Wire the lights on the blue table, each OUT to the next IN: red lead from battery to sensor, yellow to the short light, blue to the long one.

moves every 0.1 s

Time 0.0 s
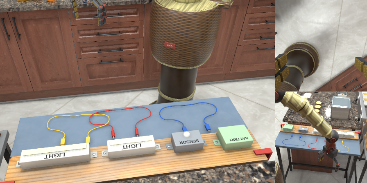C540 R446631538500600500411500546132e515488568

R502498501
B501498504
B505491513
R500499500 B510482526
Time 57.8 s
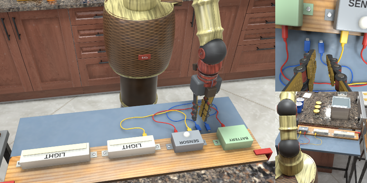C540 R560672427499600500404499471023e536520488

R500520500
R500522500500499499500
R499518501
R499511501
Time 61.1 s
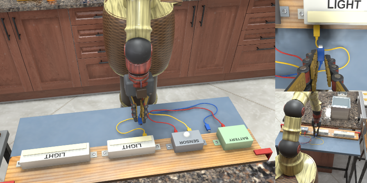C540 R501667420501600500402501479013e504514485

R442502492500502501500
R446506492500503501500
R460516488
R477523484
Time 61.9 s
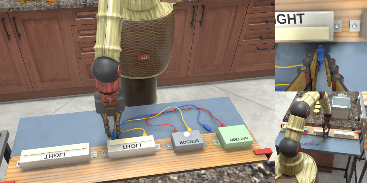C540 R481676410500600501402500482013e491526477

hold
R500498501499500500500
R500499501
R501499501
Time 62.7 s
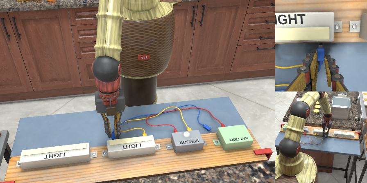C540 R481676409500600500402500482013e491526477

R502499494
R502499495
R501498497
R501497497
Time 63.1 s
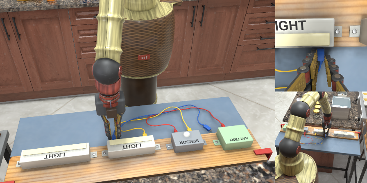C540 R481676407500600500402500482013e492527476

R501498495
R502498493
R502497492
R502497490
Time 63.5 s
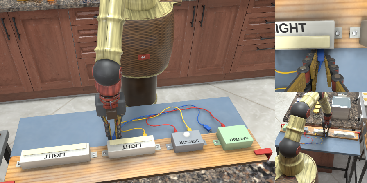C540 R482676406500600501402500482013e492528475

hold
hold
hold
R500497499
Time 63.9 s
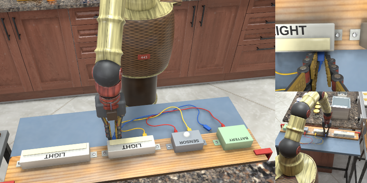C540 R482676405500600501402500482013e492529475

R500497502
R500497503
hold
hold
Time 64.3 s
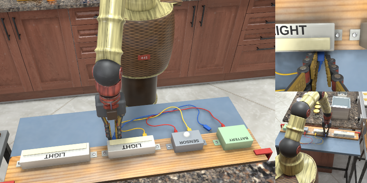C540 R482676405500600500402500482013e492528475

R500497501500500500510
R500497500500500500514
hold
hold
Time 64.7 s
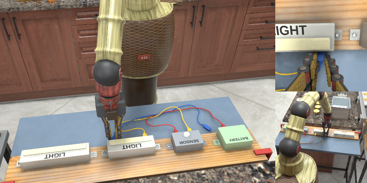C540 R482676405500600500402500482014e492528475

R500497500
hold
hold
R501497501
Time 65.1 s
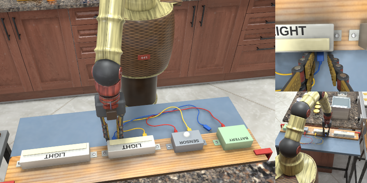C540 R482676405500600500402500482028e492528475

R502489504
R506481507500499500500
R521479510500496500500
R538483513500493500500
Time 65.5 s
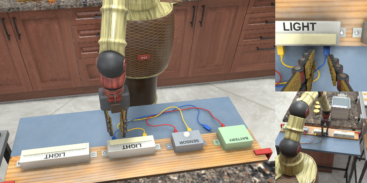C540 R485670407500600500402500479028e494523478

R549490514500491500500
R553494513500490500500
R553496512501490500500
R552495512501490500500
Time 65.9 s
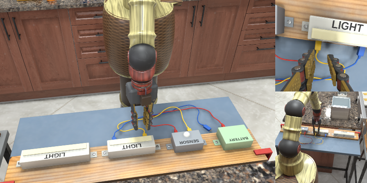C540 R506667412499600500406499466028e506518481

R552495512500491499500
R552497513500490499500
R551500514500490499500
R551502514500490499500
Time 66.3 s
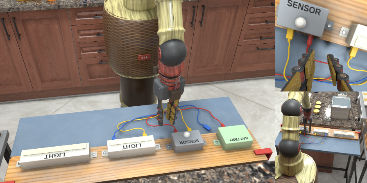C540 R528667417499600500412499453028e518516484

R550504514500491499500
R550505514500490499500
R550505514500490499500
R549505514500491499500
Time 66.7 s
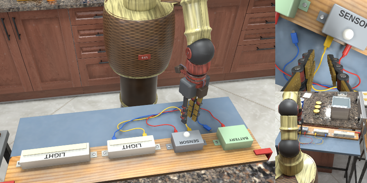C540 R552670423499600500420499440028e530518486

R543504513500492499500
R536503511500493499500
R526501507500494499500
R517500505
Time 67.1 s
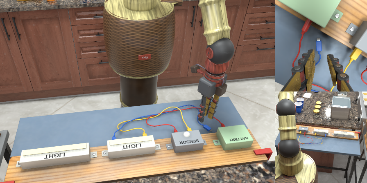C540 R566672427499600500426499433028e539520488

R507499503500498499500
R502499502
hold
hold
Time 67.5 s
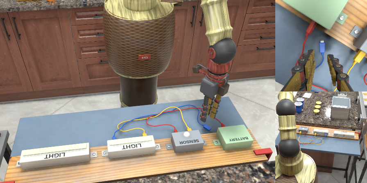C540 R568672428500600500427500432028e540520489

R499505500
R499513499500501500500
R498520499
R499522499500501500500
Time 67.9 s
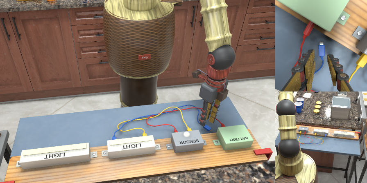C540 R568678427500600500426500433028e541524486

R499518500
R499512501
R499504501
hold
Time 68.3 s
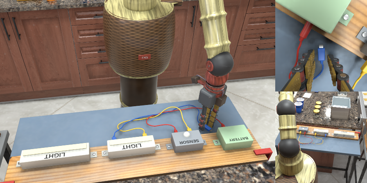C540 R568683427500600500426500433028e542528484

R499500502500500500490
R499500501500500500490
R499500501500500500490
hold
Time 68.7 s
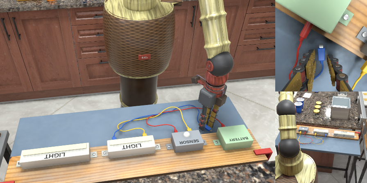C540 R568683427500600500426500433022e542529484

R499500502500500500475
hold
hold
R498499501
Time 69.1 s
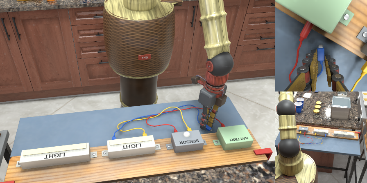C540 R568683427500600500426500433014e542529484

hold
hold
hold
hold
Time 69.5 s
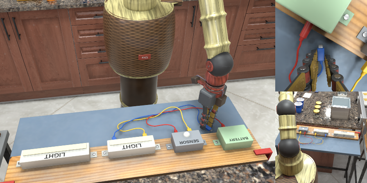C540 R568683427500600500426500433013e542529484

R498488504
R497475506
R491461507500501500500
R481457508501502500500
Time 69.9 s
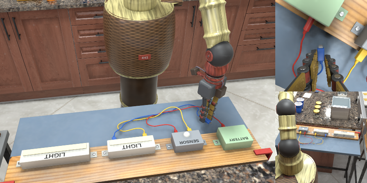C540 R565673429500600499425499434013e540521488

R465469503501504500500
R450486498501506500500
R442498495501507500500
R441499494500507500500
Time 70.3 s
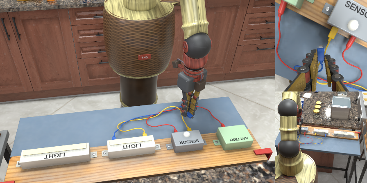C540 R546667427501600500420501440013e529514489

R442498495500507501500
R443498496500507501500
R443498496500507501500
R442499495500507501500
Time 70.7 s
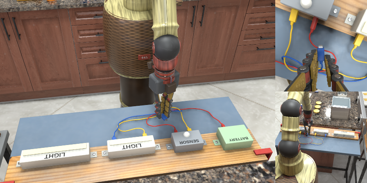C540 R522667425501600501414501448013e516513488

R442498494499507501500
R442498494499507501500
R443498494500507501500
R443499494500507501500
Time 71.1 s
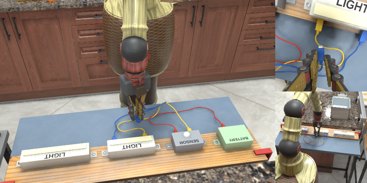C540 R502667423501600500410501456013e503513486

R443499493500507501500
R443499493500507501500
R443498492500507501500
R444498492500507501500
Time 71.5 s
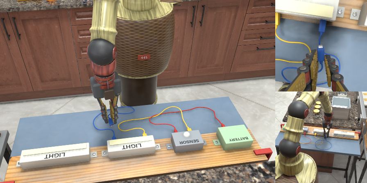C540 R475667418501600501406501467013e489516485

R444498493499507501500
R444498494499507501500
R444498493500507501500
R445498492500507501500
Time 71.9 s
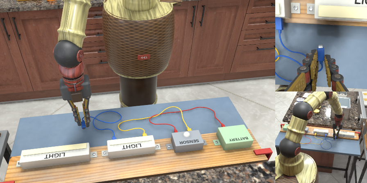C540 R454667416501600500403501475013e477520484

R446503492500506501500
R449507491499505501500
R464517489
R480522485
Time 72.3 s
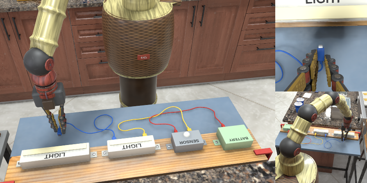C540 R434671411501600500402501482013e465529481

R495517484
R501506483
R504498490
R503498498
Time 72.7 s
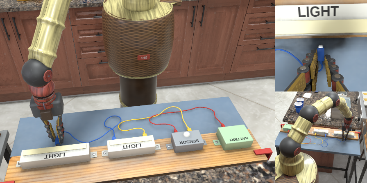C540 R432676405500600500402500482013e465536477

hold
hold
hold
hold
